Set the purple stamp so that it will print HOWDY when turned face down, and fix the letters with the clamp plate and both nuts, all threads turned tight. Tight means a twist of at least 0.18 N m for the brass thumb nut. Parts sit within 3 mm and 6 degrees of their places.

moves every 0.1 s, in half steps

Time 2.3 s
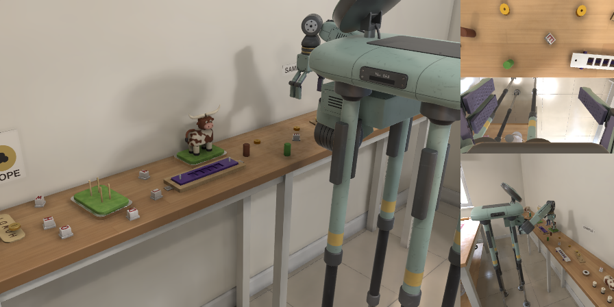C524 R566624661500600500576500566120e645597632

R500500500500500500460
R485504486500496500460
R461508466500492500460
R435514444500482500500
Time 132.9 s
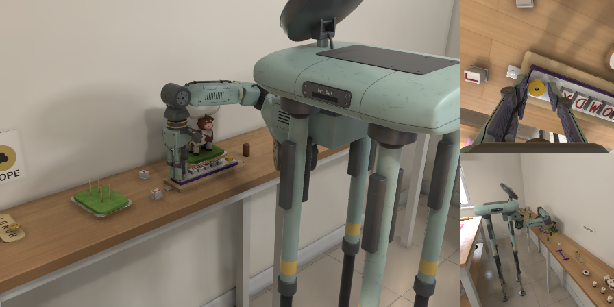C524 R456665587500600499538500593033e529619639

R500500500500380500500e500496500
R500500500502380501500e502500501
R500502500500382500500e500498500
R500500500500384500500e497506500
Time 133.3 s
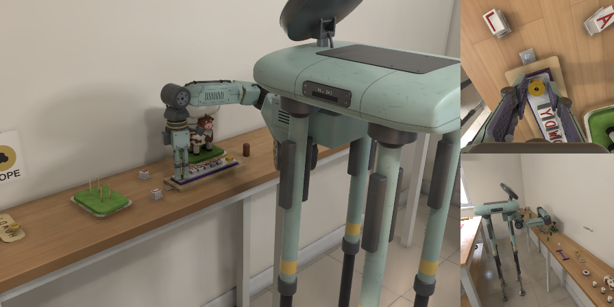C524 R456665587500600500452500588033e529619639

R500500500500382500500e503494500
R500500500500382500500e504494501
R500500500500380500500e499506502
R498500499499380502500e501494498
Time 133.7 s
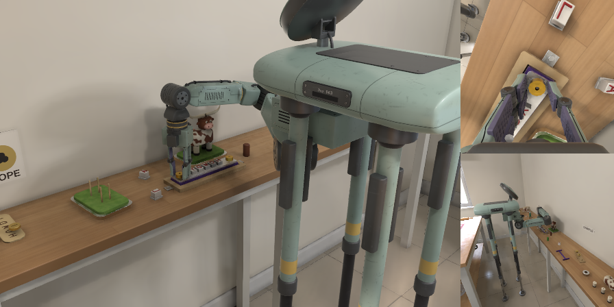C524 R456665587500600500402500519033e529619639

R500500500500380500500
R502498501500382500500e500500500
R500500500500380500500e503492500
R500500500500380500500e499506502
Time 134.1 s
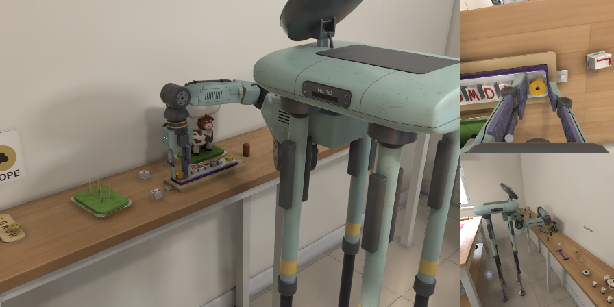C524 R456665587500600500423500436033e529618639

R501500498499382502500e503498500
R500502500499386502500e503498500
R500500500500396500500
R498500499500420500489e493520502
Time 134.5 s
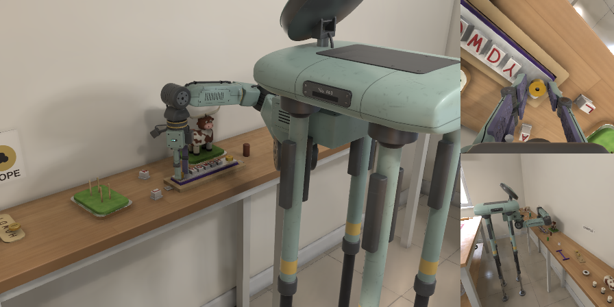C524 R456665587500600500492500400033e528620639

R500500500500464500500
R502500501500514500500
R500500500500560500500
R499500502500594500500e508470496
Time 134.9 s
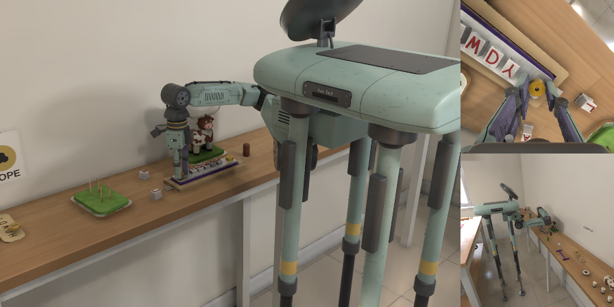C524 R456665587500600499472499404025e529620639

R499500502500610500500
R500500500501614498495e510456493
R500500500501618498500
R500500500501620498500e510454490
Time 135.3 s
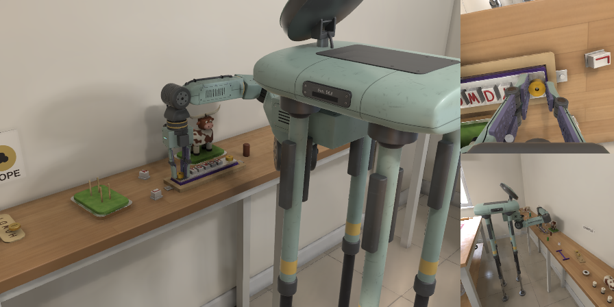C524 R456665587500600499410500457025e531612637

R500500500501620498500
R500500500501620498500e510452487
R500500500501618498500e505476494
R500500500500620500500
